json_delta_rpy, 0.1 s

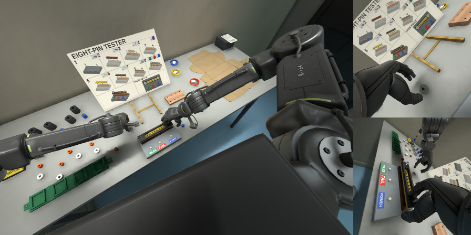R 385 -123 885, 1 2 -100, 50 87 2, 42, tips 13 12 104, 20 66 105, 5 66 105, -8 34 55, -18 33 50. L 486 79 857, 0 0 -100, -100 7 0, 41, tips 12 -12 105, 20 -67 106, 6 -66 106, -8 -33 55, -18 -33 50. Base. Camera 113 -28 1433, 47 -21 -86, -40 -92 0

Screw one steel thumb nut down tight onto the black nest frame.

{"right": {"grip": 0.55}, "left": {"position": {"x": 0.1, "y": -0.3, "z": -3.1}, "grip": 0.52}}
